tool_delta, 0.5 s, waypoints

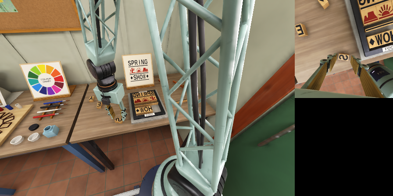R -190 525 391, 0 100 0, 98 0 -22, 62. Base. Head -29 43. Camera 584, 0 68 73, 100 0 0

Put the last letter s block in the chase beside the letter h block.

R501499519 B500500500 E501500
